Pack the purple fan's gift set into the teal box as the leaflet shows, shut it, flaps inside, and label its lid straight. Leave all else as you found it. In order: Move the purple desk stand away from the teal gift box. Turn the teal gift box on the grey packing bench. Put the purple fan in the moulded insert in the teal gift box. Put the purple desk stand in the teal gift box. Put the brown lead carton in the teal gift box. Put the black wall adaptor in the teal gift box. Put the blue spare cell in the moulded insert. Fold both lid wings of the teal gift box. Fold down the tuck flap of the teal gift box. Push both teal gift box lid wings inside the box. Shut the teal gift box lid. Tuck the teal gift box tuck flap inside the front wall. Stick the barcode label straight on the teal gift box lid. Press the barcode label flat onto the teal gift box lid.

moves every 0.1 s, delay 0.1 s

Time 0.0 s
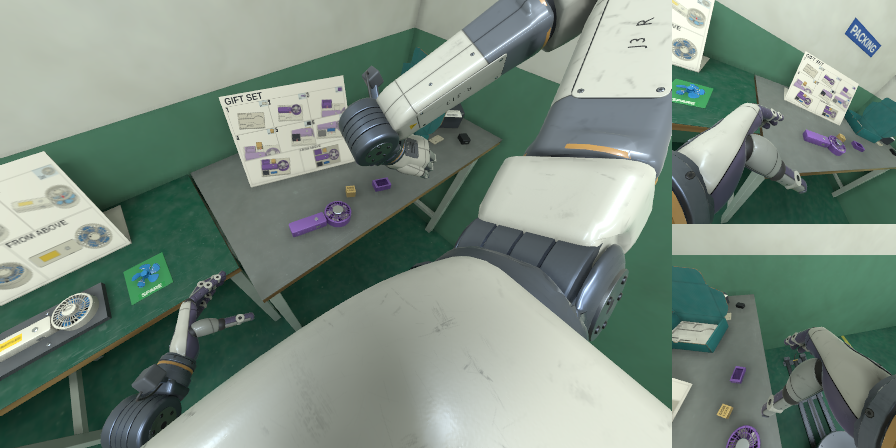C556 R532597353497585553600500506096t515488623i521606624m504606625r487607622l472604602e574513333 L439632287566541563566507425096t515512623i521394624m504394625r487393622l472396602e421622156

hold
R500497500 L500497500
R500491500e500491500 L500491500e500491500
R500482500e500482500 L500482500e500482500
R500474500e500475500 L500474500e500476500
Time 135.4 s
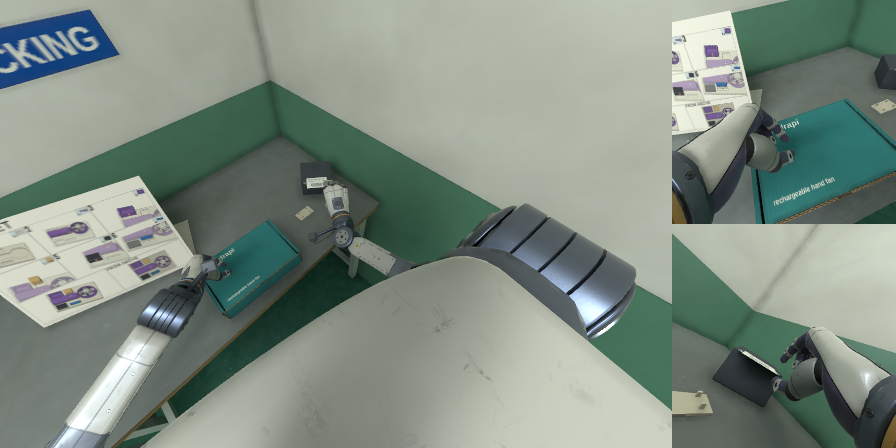C556 R488661390480550584489414549014t515526624i515568625m506543574r490541566l478539559e559635284 L418657314532588535567505426005t516467625i515438626m506456575r490460567l479461559e390620200

Lt544454468i509431476m495418543r494449553l492479540
Lt519447458i510446473m497400513r493404530l481437538
Lt497456463i508474483m501427485r494412500l480419509
Lt492476479i505491492r499452482l488443489
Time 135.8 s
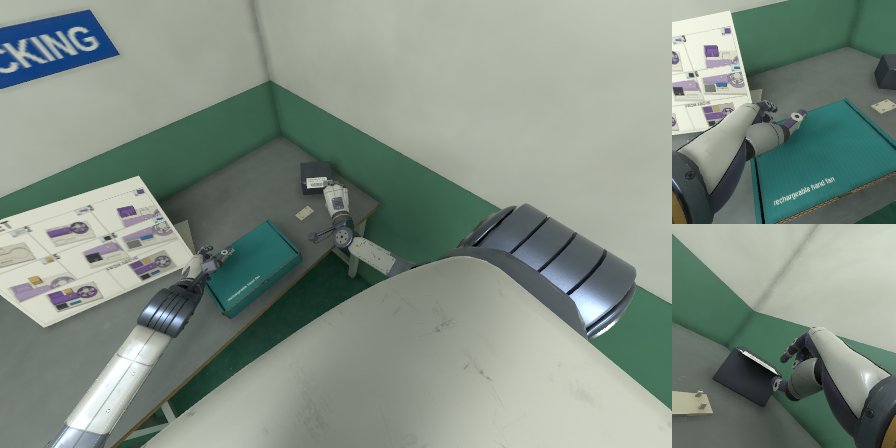C556 R488661390480550584489414549014t515526624i515568625m506543574r490541566l478539559e559635284 L418657314532588535567505426033t569422595i522367607m502381624r484410622l472439601e390619200

Lt494493495i501501501m502494495l498480489
Lt499508507i495522517m500519511r501506504l501499499
Lt493522513i491555528m500567515r502544516l503521511
Lt482535512i492578520m501595483r505586496l511560506
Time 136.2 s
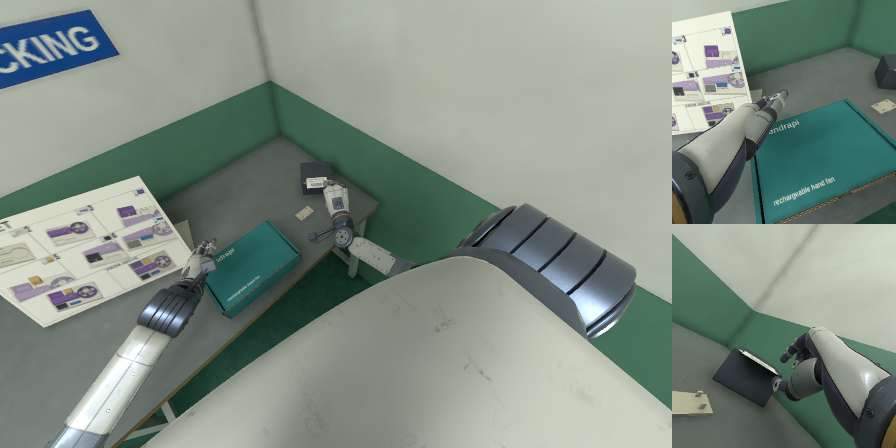C556 R488661390480550584489414549014t515526624i515568625m506543574r490541566l478539559e559635284 L418657314532588535567505426024t560400577i524365606m504358612r483364606l460384592e390619200

Lt469542501i497568506m502576457r506584459l516573477
Lt471535494i501539497m502535457r505548447l513552461
Lt480524493i501515497m501507480l508517464
Lt491510496m501502493l503501484
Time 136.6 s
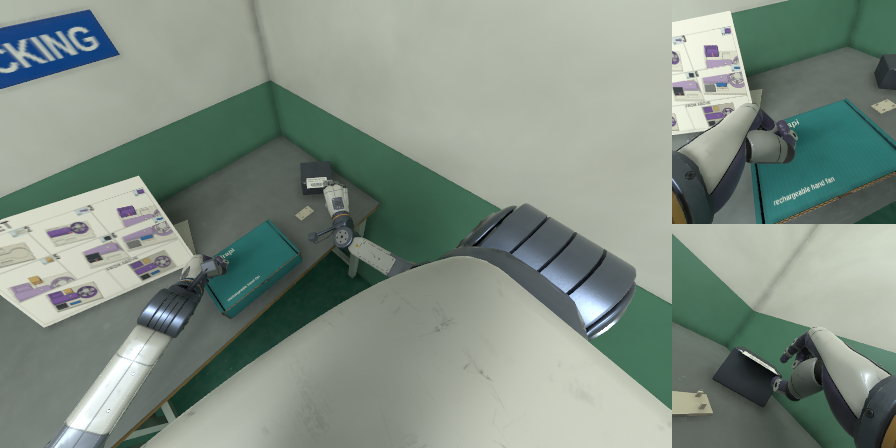C556 R488661390480550584489414549014t515526624i515568625m506543574r490541566l478539559e559635284 L418657314532588535567505426000t531444585i517447626m506455583r490460578l475460576e390620200

Lm500500495r500500497l501499494
R499501503t500504500i500496500 Lt498501498
R498503509 Li500501500l500500499
R498505513501501500500t500504500i500496500
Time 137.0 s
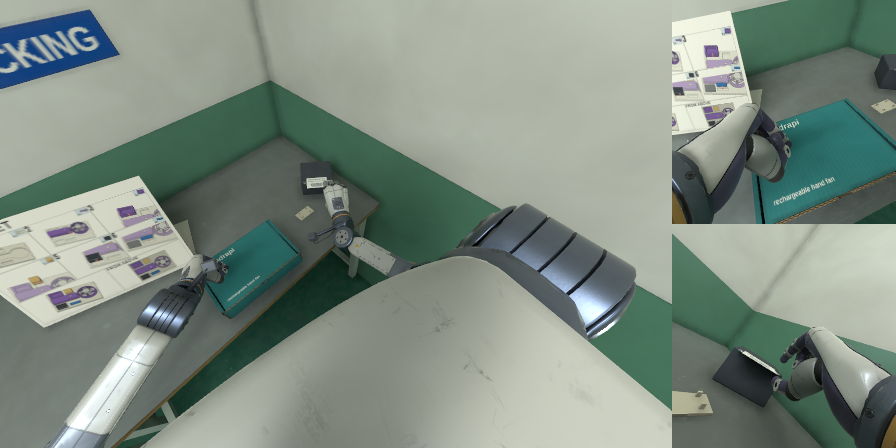C556 R488662391480550584489414549013t515527624i515567625m506543574r490541566l478539559e559635285 L418657314532588535567505426000t522455581i517451625m506456575r490460566l478461560e390620200

R498506515t500501500
R498506514t500506498i500494498m500500499l500500499
R498505514t500502500i500498500m500500501l501500500
R498504510t501508498i501492498m500500499r500500499l501500499
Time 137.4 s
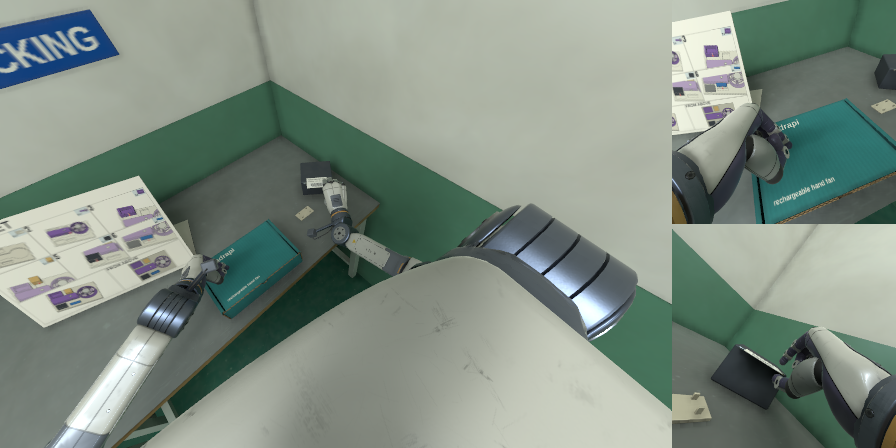C556 R487664396481550585489413548006t515532624i516562625m506543574r490541566l478539559e556634289 L418657314532588535567505426000t521456580i517453624m506456574r490460566l477461560e390619200

Rt502516494i503484494m500500497r500500497l501501498
Rt500501500i500499500m499500500r500499500l500500501
Rt500504499i500497499m500500498r500500498l500500499
Rt500504499i500495498m500500497r500500497l500500498
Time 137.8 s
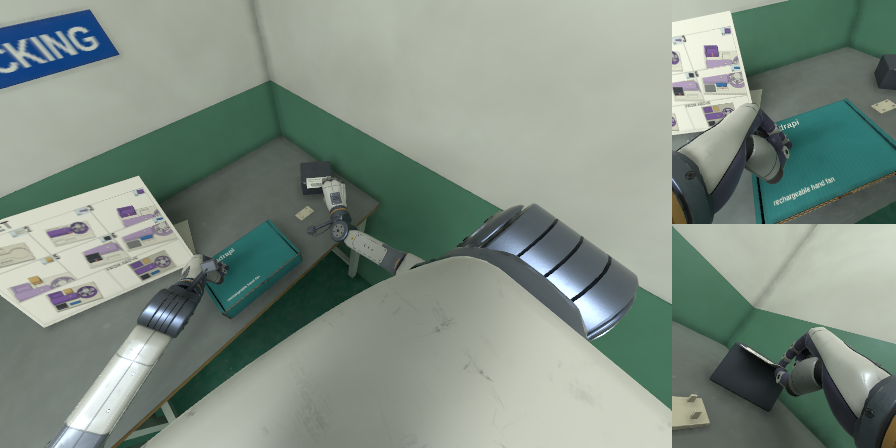C556 R487665399481549585489413548000t516541621i517554623m506543572r490540564l479539558e555634292 L418657314532588535567505426000t521456580i517453624m506456574r490460566l477461560e390619200

Ri501495498
Ri501495498m500500497r500500497l501501498
Rt500505498i501494498m500500497r500500497l501501498
Rm500500497l501501498
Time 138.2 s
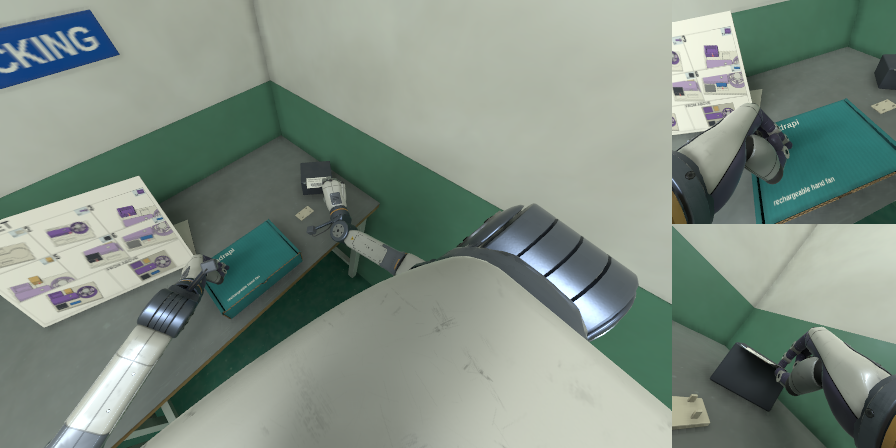C556 R487665399481550585489413548000t516541622i517554623m506544569r490540561l479540556e555634292 L418657314532588535567505426000t521456580i517453624m506456574r490460566l477461560e390619200

R500499500m500500497r500501497l500500498
R497496500500500497500i501493498m500500497l500500498
R495491500500500494500m500500497r500501498l500500498
R493488500500500493500t501506499m500501498l500501498
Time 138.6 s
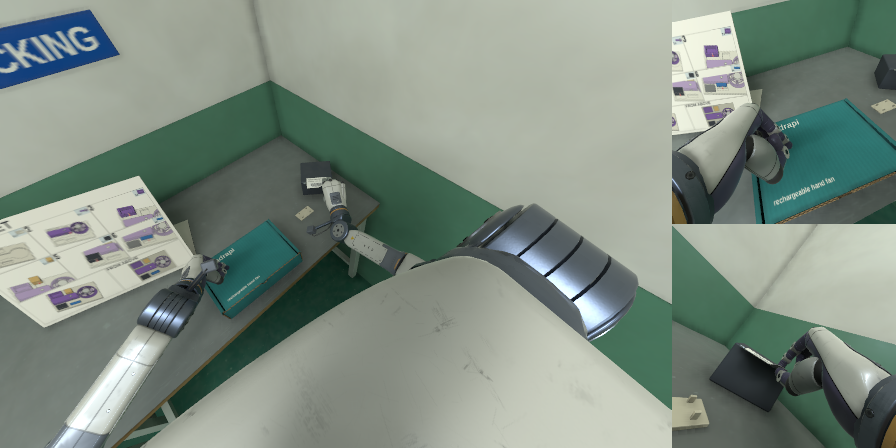C556 R487664399482550585488413548000t516541621i517553623m506544565r490541558l479540553e554634292 L418657314532588535567505426000t521456580i517453624m506456574r490460566l477461560e390619200

R492487500500499493500m500501498r499501499
R492487500501499493500t502507498i501494498r499501499
R493486501501500493500t502509497i501493498
R493483501501500493500t503512496i501495498r500501499
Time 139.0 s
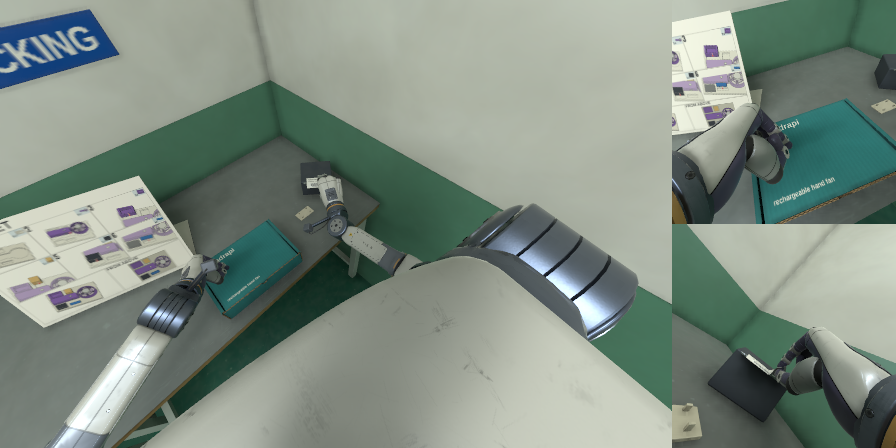C556 R484660399486552584479415548000t514539623i517552623m506545563r490542557l478541551e554635290 L418657314532588535567505426000t521456580i517453624m506456574r490460566l477461560e391619200

R492483500501500492500t503510497i501494498l500501500
R491483499501500491500e488504491
R490482498501500490500t502509497i501493497
R491480497501500490500t502510497i501492497
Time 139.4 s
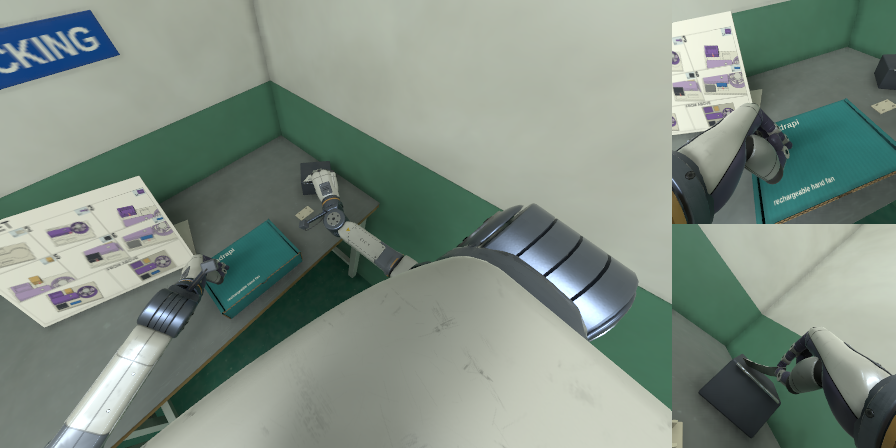C556 R482654399491552585471417548000t515541623i517552623m506545563r490543556l478542551e550636288 L418657314532588535567506426000t521456580i517453624m506456574r490460566l477461560e390619200

R492479496502500491500
R492479497502500492500e495501499
R493482497501500493500e498500502
R495489499
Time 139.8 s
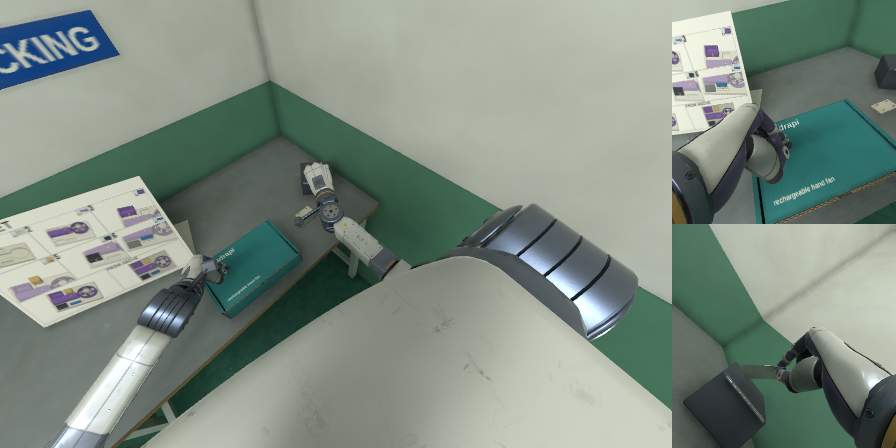C556 R478645398498551586460421546000t515542623i517552624m507545563r490543556l478542551e546637285 L418657314532588535567505426000t521456580i517453624m506456574r490460566l477461560e390620200

R498496499
hold
hold
hold
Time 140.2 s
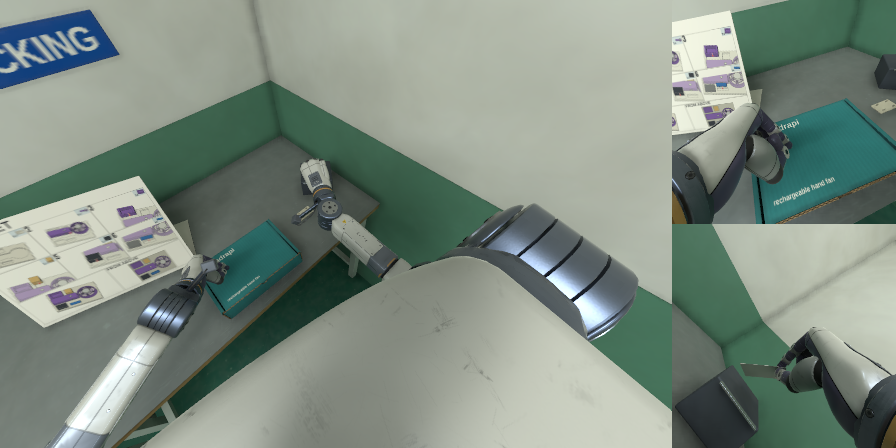C556 R477643397500551586457422546000t515542623i517552624m507545563r490543556l478542551e546637285 L418657314532588535567505426000t521456580i517453624m506456574r490460566l477461560e390619200

R494502487501496501500t503508497i501494498
R487504472502491502500t503506498i501496499
R481506457504486503500t502505498i500497499
R479505452505483504500t502504499
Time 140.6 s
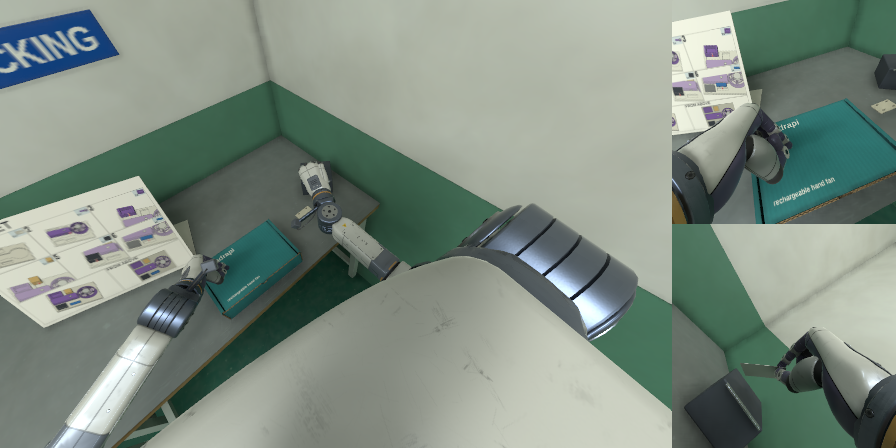C557 R474643393495550586456421543000t516542623i517553624m507545563r490543556l478542551e548637283 L418657314532588535567505426000t521456580i517453624m506456574r490460566l477461560e391619200

R478507449505482504500t502503499i500498499m500500501r500500501l501499500
R477507449505481504500i500499500m500500502l501499501
R476507449504481504500t502503499r500500501
R476506449504481504500m500500502r500500501l500500501
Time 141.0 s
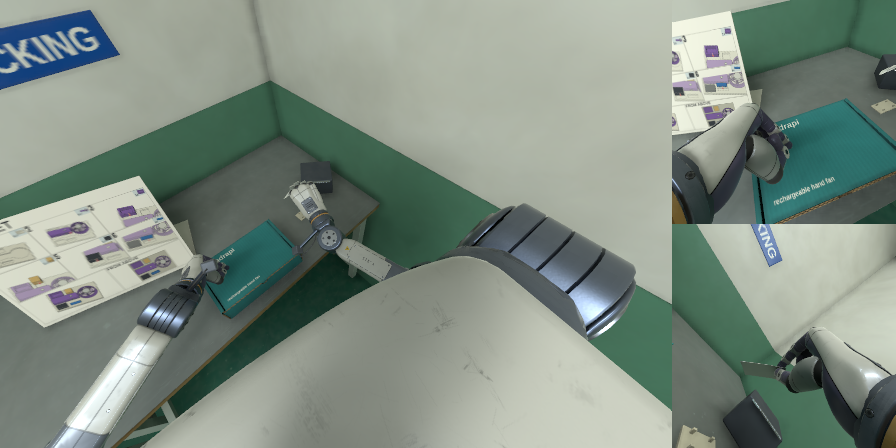C556 R465645373473543586452417527000t516541623i517553624m507545563r490543557l478541551e559636281 L418657314532588535567505426000t521456580i517453624m506456574r490460566l477461560e390619200

R476507449505481504500r500499501l500500501
R476508449505481505500m500499502r500499501
R476507450505481505500t500502499r500500501l501499501
R476507450505481504500r500500501
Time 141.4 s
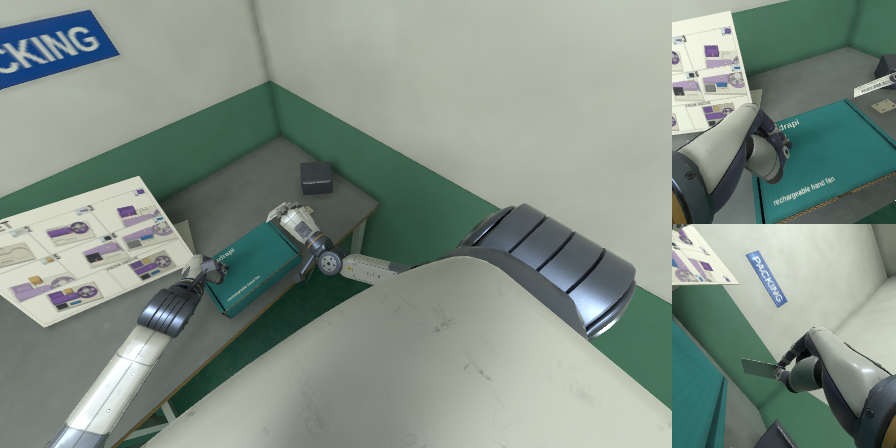C556 R454648353450536579452413509000t517541623i516554625m507544566r490542558l478541553e566632287 L418657314532588535567505426000t521456580i517453624m506456574r490460566l477461560e390620200

R477507451505482504500
R478506455504483504500l500500501e492499512
R481504463503486503500
R485504472502489502500
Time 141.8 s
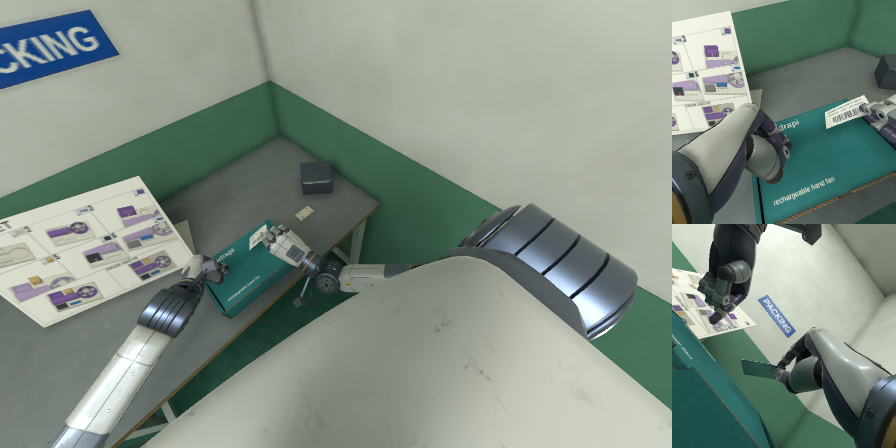C556 R444650334430528566457410492000t516541623i516554625m507544566r490542559l479540553e565630294 L418657314532588535567505426000t521456580i517453624m506456574r490460566l477461560e390619200

R492502484
hold
hold
hold
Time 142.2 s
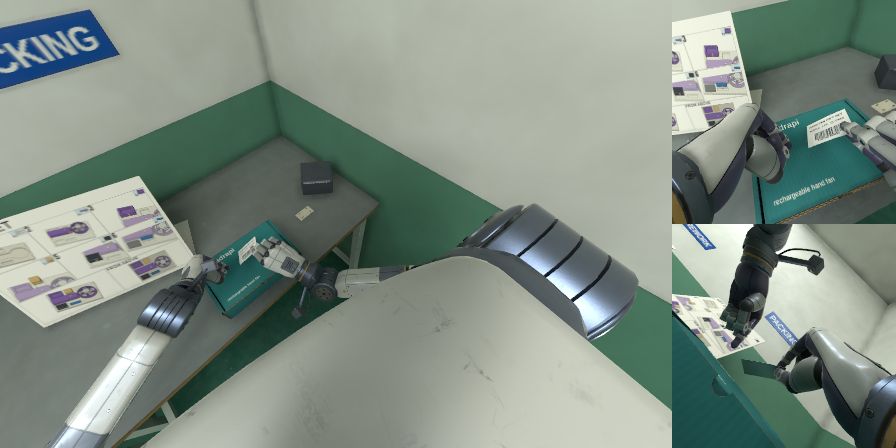C556 R440651325424525560459410486000t516541623i516554625m507544566r490542559l478540554e563631295 L418657314532588535567505426000t521456580i517453624m506456574r490460566l477461560e391620200

Rt500502500m500500501
hold
hold
hold
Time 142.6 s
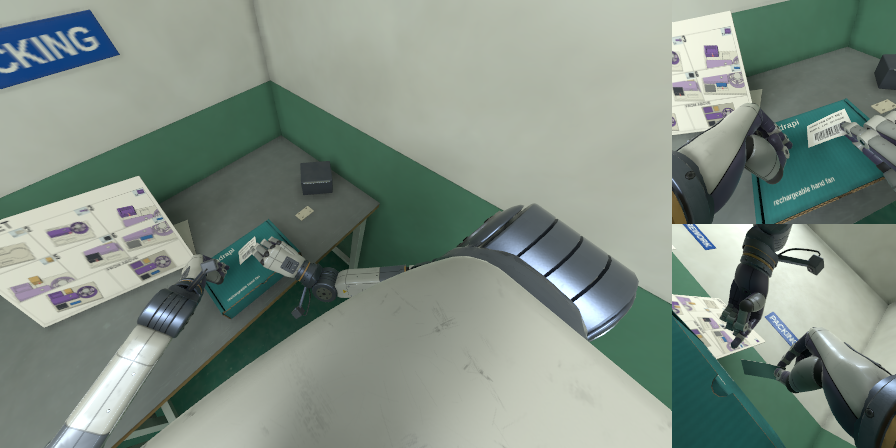C556 R440651326424525560459410486000t516541623i516554625m507544567r490542559l478540554e563631295 L418657314532588535567505426000t521456580i517453624m506456574r490460566l477461560e390619200

R500501501501496500500 L501501500
R501502502501491500500 L502502500
R501504503501486499500 L504504501
R502506504501483498500 L505504501499500500500
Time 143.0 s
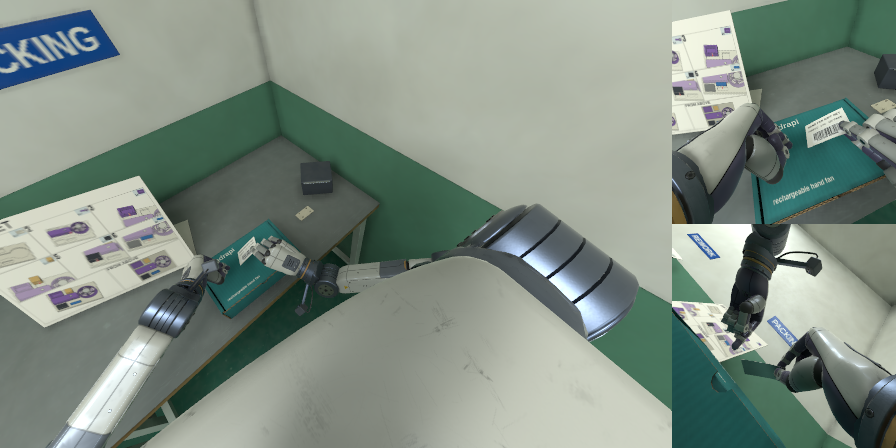C556 R440651326420525554460410482000t516541624i516554625m507544567r490542559l478540554e563629299 L419657314532588535567506426000t521456580i517453624m506456574r490460566l477461560e391620200

R502507504501482498500 L505505500
R502508504501484498500e493480537 L504504500
R501511502501490499500e490487526 L503503500
R500513501e490494514
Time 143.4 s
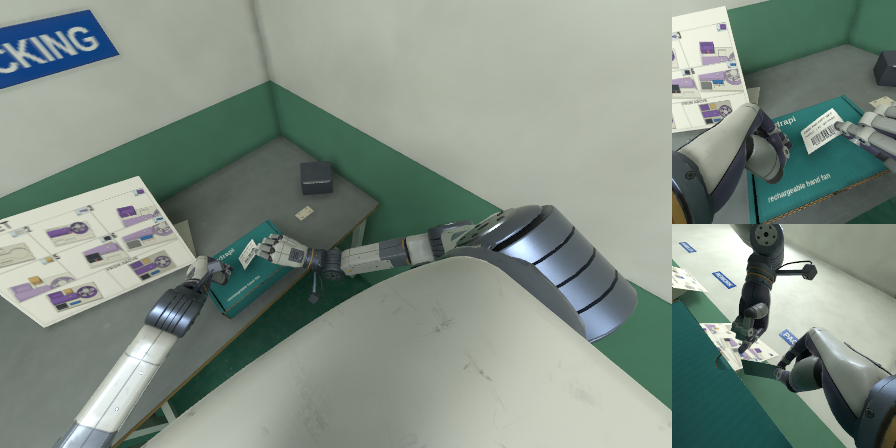C556 R440654326410526536463411473000t516541624i516554625m507544567r490542559l478540554e563622313 L420659314532588535567505426000t521456580i517453624m506456574r490460566l477461560e392621201

R500514499e491500504
R500513500e492501502
R500511500i500497499
R500509500
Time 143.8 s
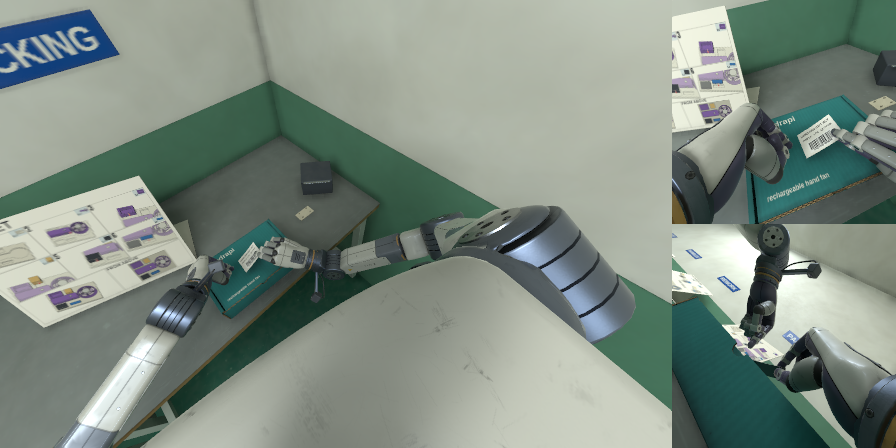C556 R440659326410526535464411472000t516541624i516554625m507544567r490542559l478540554e559621317 L421659314532588535567505426000t521456580i517453624m506456574r490460566l477461560e392621201

hold
Rt500503499
R500500500
hold
